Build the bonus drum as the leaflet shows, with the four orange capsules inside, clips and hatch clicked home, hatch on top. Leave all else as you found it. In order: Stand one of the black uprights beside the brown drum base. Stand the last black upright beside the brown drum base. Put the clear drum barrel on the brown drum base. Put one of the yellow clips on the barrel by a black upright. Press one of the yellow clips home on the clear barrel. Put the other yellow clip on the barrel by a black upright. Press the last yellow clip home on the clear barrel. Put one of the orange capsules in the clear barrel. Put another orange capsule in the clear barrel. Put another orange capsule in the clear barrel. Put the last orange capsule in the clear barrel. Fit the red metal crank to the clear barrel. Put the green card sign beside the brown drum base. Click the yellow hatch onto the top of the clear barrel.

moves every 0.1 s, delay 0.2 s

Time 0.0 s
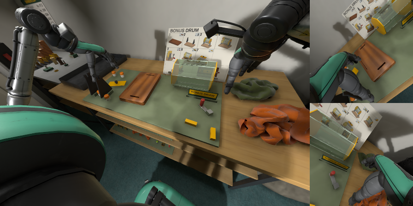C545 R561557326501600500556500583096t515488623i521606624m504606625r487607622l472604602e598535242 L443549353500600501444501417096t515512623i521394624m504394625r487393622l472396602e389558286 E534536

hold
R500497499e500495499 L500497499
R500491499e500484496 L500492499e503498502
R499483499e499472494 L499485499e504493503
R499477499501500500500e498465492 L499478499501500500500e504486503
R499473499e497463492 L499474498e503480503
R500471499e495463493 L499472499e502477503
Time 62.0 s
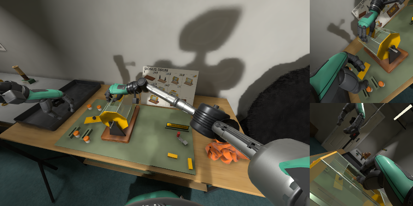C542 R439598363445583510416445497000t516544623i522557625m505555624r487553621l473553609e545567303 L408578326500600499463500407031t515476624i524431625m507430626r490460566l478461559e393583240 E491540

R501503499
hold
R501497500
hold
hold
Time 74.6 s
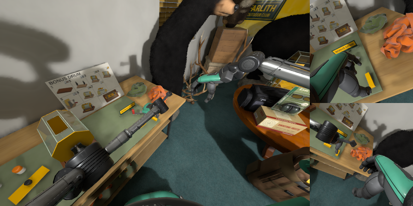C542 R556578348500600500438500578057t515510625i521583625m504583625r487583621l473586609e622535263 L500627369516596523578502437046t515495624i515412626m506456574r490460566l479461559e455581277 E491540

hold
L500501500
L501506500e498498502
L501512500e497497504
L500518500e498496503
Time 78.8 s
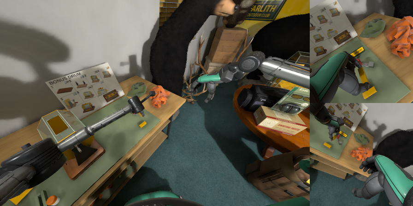C542 R556578348500600500437500578057t515510625i521583625m504583625r487583621l473586609e623535263 L478619364523596517557501418028t515483624i514425625m506455563r490458556l478459551e420576277 E491540

L446479488500518500500e449478470
L446479487500518500500e454474469
L446479488500518499500t501468491i506532490e460473469
L447478488500518499500
L447479488500518500500
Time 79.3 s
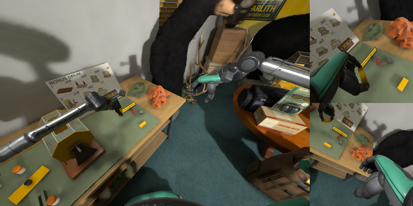C542 R556578348500600500438500578057t515510625i521583625m504583625r487583621l473586609e623535263 L450609357526596509528501404028t515483624i514425625m506455563r490457556l478458551e393567263 E491540

L447478488500518500500
L447480487499518500500
L448479487500518500500t507469492
L448479487500518500500
L448480486500518500500
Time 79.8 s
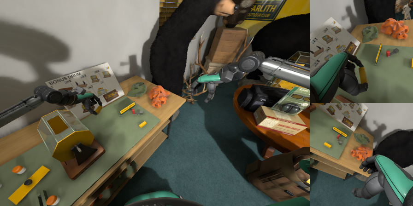C542 R556578348500600500438500578057t515510625i521583625m504583625r487583621l473586609e623535263 L422599351527596499496501400028t511482624i519424626m506455563r490457556l478458551e378555248 E491540

L449480486500518500500
L449481486500519500500
L449482487499519500500t506468491
L448485487499519500500
L448490486500519500500e506494522
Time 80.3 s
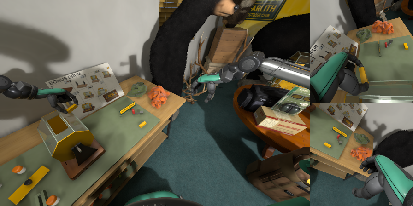C542 R556578348500600500438500578057t515510625i521583625m504583625r487583621l473586609e623535263 L395589344525596491464501407028t513483624i519425626m506455563r490457556l478458551e375549243 E491540

L449498485500519501500
L457512487500516501500
L469526490499512501500
L484530495499506501500t506468491i501532490
L495526498
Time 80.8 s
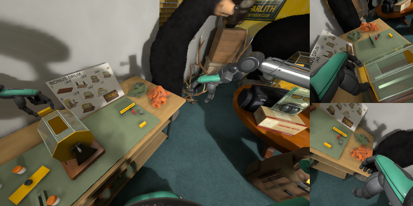C542 R556578348500600500438500578057t515510625i521583625m504583625r487583621l473586609e623535263 L369588338521596484437501422028t515483624i518424626m506455563r490457556l478458551e379548254 E491540

L499516499
L500507500
L500502500
L500501500
hold
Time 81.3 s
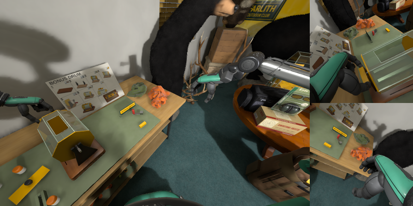C542 R556578348500600500438500578057t515510625i521583625m504583625r487583621l473586609e623535263 L367597337520596483435500424028t519483624i517425625m506455563r490457556l478458551e382550259 E491540

Lt501468491
L501500500
L503503503501501501500
L506507506502502501500
L509509509502502501500
L509509509502501501500
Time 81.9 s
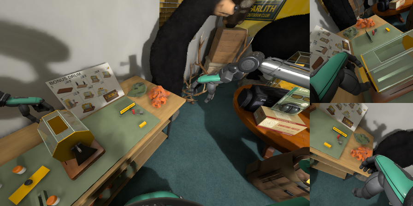C542 R556578348500600500438500578057t515510625i521583625m504583625r487583621l473586609e623535263 L367598338520596483435500424028t518483624i517425625m506455563r490457556l478458551e383550259 E491540

L506506506501501501500
L503503503
hold
L500500500501500500500
hold
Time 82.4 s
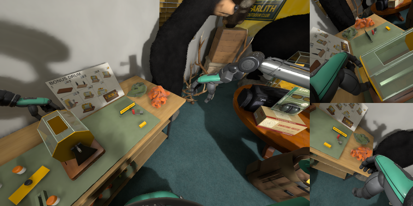C542 R556578348500600500437500578057t515510625i521583625m504583625r487583621l473586609e623535263 L370602341518597485433501426028t518483624i517425625m506455563r490457556l478458551e384552261 E491540

Lt500468491
hold
hold
L500501500501499500500
L500503500
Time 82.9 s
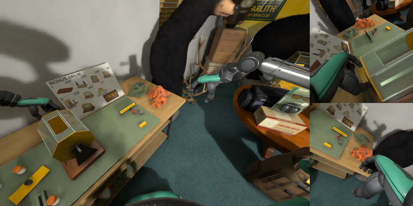C542 R556578348500600500437500578057t515510625i521583625m504583625r487583621l473586609e623535263 L370602341518597486433501426028t516483624i517425625m506455563r490457556l478458551e384552261 E491540

L500505499
L500506500
L500508500
L500499500
hold
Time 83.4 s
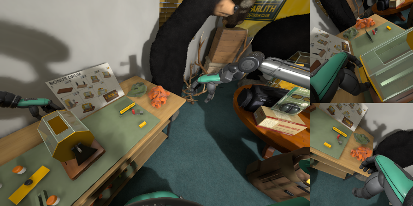C542 R556578348500600500438500578057t515510625i521583625m504583625r487583621l473586609e622535263 L370603342518597487433502425028t516483624i517424625m506455563r490457556l478458551e384553260 E491540

hold
hold
Lt504468491
hold
hold
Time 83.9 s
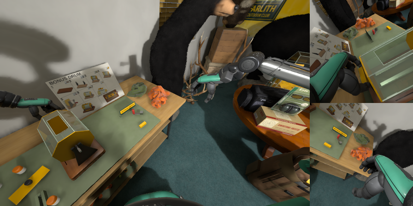C542 R556578348500600500438500578057t515510625i521583625m504583625r487583621l473586609e623535263 L371603341518597487433502425028t515483624i517424625m506455563r490457556l478458551e384552260 E491540

L500501500
L500503500
L500504500
L501505500
L501506500
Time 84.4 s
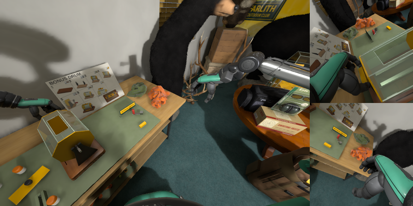C542 R556578348500600500438500578057t515510625i521583625m504583625r487583621l473586609e623535263 L371603342518597487433502425028t516483624i517424625m506455563r490457556l478458551e384553260 E491540

L500500500
hold
hold
L500500500
hold
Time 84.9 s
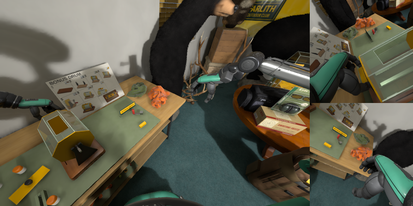C542 R556578348500600500438500578057t515510625i521583625m504583625r487583621l473586609e622535263 L371604342518597487433502425028t517483624i517425625m506455563r490457556l478458551e384553260 E491540

hold
Lt501470492i502530491
Lt501476494i501524494
Lt500481496i500519496
L501500499t500484497i501516497
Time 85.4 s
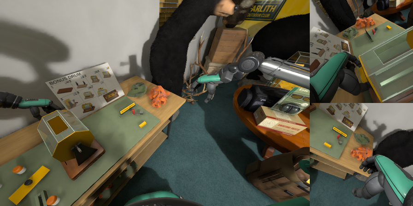C542 R556578348500600500438500578057t515510625i521583625m504583625r487583621l473586609e623535263 L371604342518597487433502425028t517483624i516425625m506455563r490457556l478458551e384553260 E491540

Lt500485498i501514498
L501501499t500487498i502513498
L501502499t500488498i502512498
L501503499i502511498
L500504499t500489499
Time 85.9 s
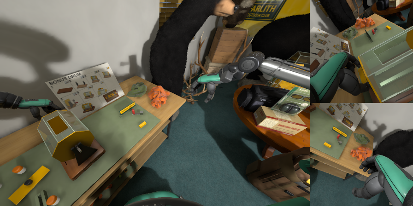C542 R556578348500600500438500578057t515510625i521583625m504583625r487583621l473586609e623535263 L371604341518597487433502425029t516484624i515424625m506455563r490457556l478458551e384553259 E491540

L500505499i501510499
L500506500t499490499
L500499500
hold
hold
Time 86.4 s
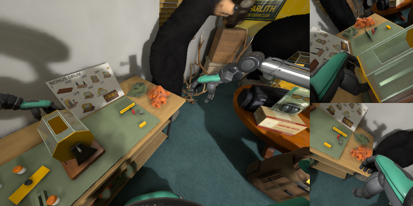C542 R556578348500600500438500578057t515510625i521583625m504583625r487583621l473586609e622535263 L371605341518598487433502425030t516484624i515424625m506455563r490457556l478458551e383554259 E491540

hold
hold
hold
Lt500495499i500505499
Lt501500500i500501500
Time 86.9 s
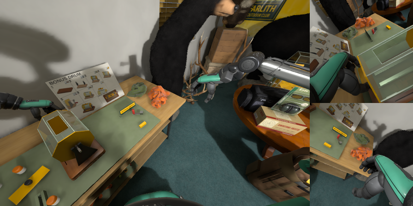C542 R556578348500600500438500578057t515510625i521583625m504583625r487583621l473586609e623535263 L371605341518597487433502425030t515484624i515424626m506455563r490457556l478458551e383554259 E491540

L500500500t500501500i500499500
Lt500501500i500498500
Lt499502500i500498500
Lt499503500i500497500
Lt499505500i500495500m500501504r500502504l500501502
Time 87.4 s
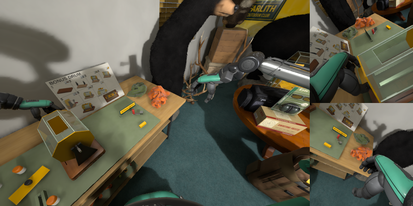C542 R556578348500600500438500578057t515510625i521583625m504583625r487583621l473586609e623535263 L371605341518597487433502425033t516486624i515422626m506455563r490457556l478458551e383554259 E491540

Lt500503500m500501506r500501503l501502505
Lm500500506r500502507l500501504
Lm500500506
L500496500m500500506r500500504l500500502
L500490500r500500502
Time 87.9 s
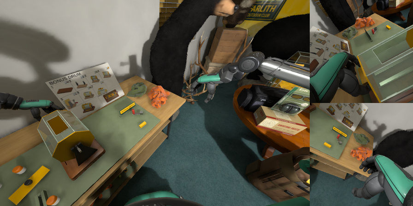C542 R556578348500600500438500578057t515510625i521583625m504583625r487583621l473586609e623535263 L371605341518597487433502425039t515490624i515417626m506456569r490459561l478460556e383554259 E491540

L498485498r500500502
L495484495l500500502
L491488490r500500502
L487495484
L486502483l501500501
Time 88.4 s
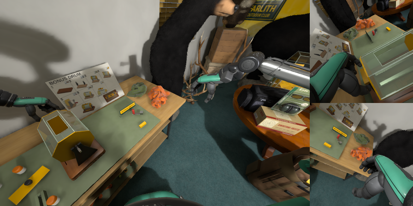C542 R556578348500600500438500578057t515510625i521583625m504583625r487583621l473586609e623535263 L370599340518598487433502425039t515490624i515417626m506456574r490459565l478460558e382552258 E491540

L489506488
L494507494l501501501
hold
hold
hold
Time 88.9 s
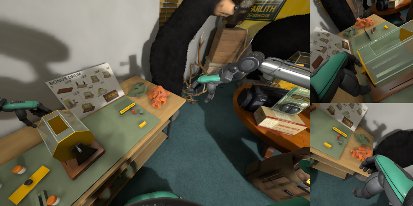C542 R556578348500600500438500578057t515510625i521583625m504583625r487583621l473586609e623535263 L365601334518597487433502425039t515490624i515417626m506456574r490459566l479461560e380552254 E491540

hold
L500501499
L500503499
L500505500
L500507500
L500509500
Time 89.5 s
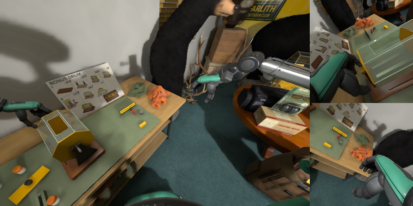C542 R556578348500600500438500578057t515510625i521583625m504583625r487583621l473586609e623535263 L365601334518597487433502425039t515490624i515416625m506456574r490459566l479461560e380552254 E491540

L500511499
L500513499
L499516499
L499517499
L499519499
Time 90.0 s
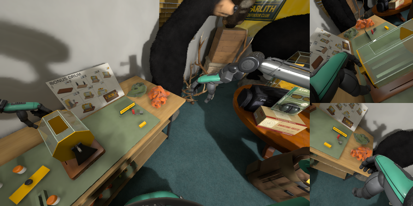C542 R556578348500600500438500578057t515510625i521583625m504583625r487583621l473586609e622535264 L364602335519598489434505425039t515490624i515417625m506456574r490459566l479461560e380553255 E491540

L499522499
L498502502499500500500
L498502502499500500500i499500501
hold
hold
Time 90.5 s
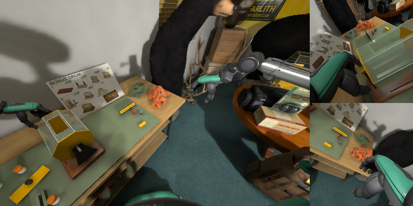C542 R556578348500600500438500578057t515510625i521583625m504583625r487583621l473586609e622535264 L364602335521597492434508425039t515490624i515416625m506456574r490459566l479461560e380553255 E491540

hold
hold
hold
L499493501t500502500i500497500
L500481501t500505500i501494500
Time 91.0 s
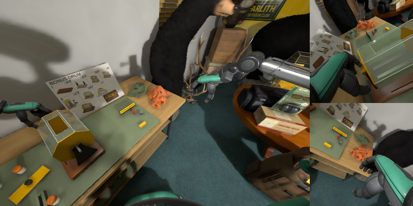C542 R556578348500600500438500578057t515510625i521583625m504583625r487583621l473586609e622535263 L364602335521597491434507425039t515490624i515417626m506456574r490459566l479461560e380553254 E491540

L505466502500500501500
L513459503502500503500t500503500i500498500
L528465506504500506500
L543479508506501508500e489494470
L553491509507501509500
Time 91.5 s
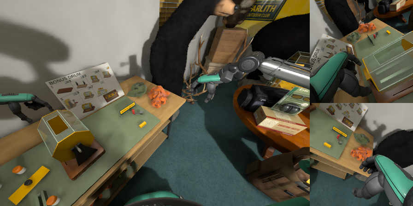C542 R556578348500600500438500578057t515510625i521583625m504583625r487583621l473586609e623535263 L368589336517598492434506425046t515495624i515412626m506456574r490459566l479461560e378550250 E491540

L556497510508501510500
L556502510508500510500
L555505510509500510500
L553512509508501509500
L552518509508501509500
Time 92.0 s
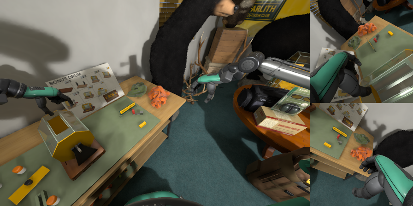C542 R556578348500600500437500578057t515510625i521583625m504583625r487583621l473586609e623535263 L395586340500600506432504426046t515495624i515412626m506456574r490459566l479461560e374548239 E491540

L551523509508501509500
L550525508508501509500
L550526508507501508500
L549526508507500509500
L549526508508500509500
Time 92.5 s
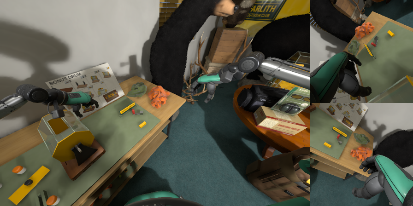C542 R556578348500600500437500578057t515510625i521583625m504583625r487583621l473586609e623535263 L421596344484597520431504428046t515495624i515412626m506456574r490459566l479461560e376554241 E491540

L549527508508501509500
L549527508508501509500e523526523
L548527508508501510500
L548526508508501510500
L548527507507500510500
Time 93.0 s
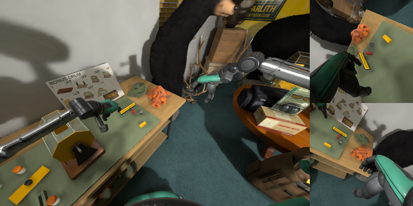C542 R556578348500600500438500578057t515510625i521583625m504583625r487583621l473586609e623535263 L446610349470589534430503429046t515495624i515412626m506456574r490459566l479461560e385567252 E491540

L549527507507500509500
L548527507508501509500
L546526507508501509500
L542524506507501509500
L533519505505501507500
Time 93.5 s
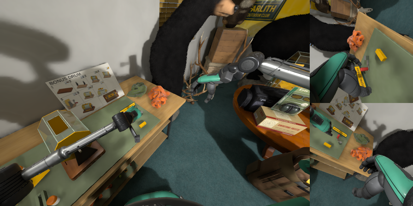C542 R556578348500600500438500578057t515510625i521583625m504583625r487583621l473586609e623535263 L471623353457578545429502429046t515495624i515412626m506456574r490459566l479461560e404581262 E491540

L522513504504500505500
L510506502
L503502500
hold
hold
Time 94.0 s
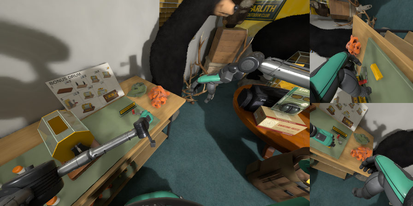C542 R556578348500600500437500578057t515510625i521583625m504583625r487583621l473586609e622535263 L484629355451571551429501429046t515495624i515412626m506456574r490459566l479461560e420587266 E491540

hold
hold
L499506500500501500500e498498501
L499513501500502500500
L499519501
L500521500501501500500
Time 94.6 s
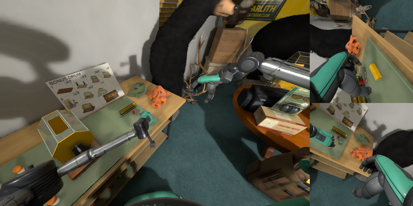C542 R556578348500600500438500578057t515510625i521583625m504583625r487583621l473586609e622535263 L484630355451571551429501430046t515495624i515412626m506456574r490459566l479461560e419587266 E491540

L500518499
L500514499
hold
L500502500
hold
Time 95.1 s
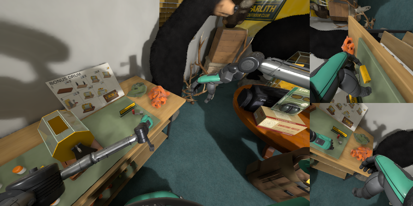C542 R556578348500600500438500578057t515510625i521583625m504583625r487583621l473586609e622535263 L484640356452570553428502431046t515495624i515412626m506456574r490459566l479461560e421589265 E491540

L500500500
Lt500497500i500502500
Lt500495500i500504500
Lt500495500
Lt500495500i500504500
Lt500496500i500504500
Lt500496500i500504500
Lt500497500i500504500
